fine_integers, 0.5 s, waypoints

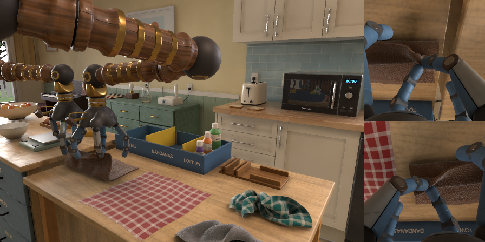R 471 40 102, 0 0 -100, 72 70 0, 1, tips 0 -4 174, 82 0 179, 1 17 177, -82 0 179. L 465 245 102, 0 0 -100, -73 68 0, 2, tips 0 6 176, 83 1 179, 1 -16 177, -82 0 179. Base. Camera -69 -758 437, 77 60 -23, 62 -79 0
47079,3987,10194,12239,28929,-43,78,0,-374,17431,8242,-27,17866,52,1664,17691,-8180,8,17891,46467,24517,10170,-12547,28777,-30,206,0,612,17597,8254,54,17884,81,-1554,17671,-8222,-8,17880,0,0,0

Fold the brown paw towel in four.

51051,4035,9216,14283,27916,-50,0,0,734,16677,8265,-97,17831,-35,388,17037,-8215,-3,17888,50418,24606,9160,-14738,27766,35,0,0,-668,16682,8214,44,17886,-28,-335,17049,-8147,-9,17882,25,41,-3
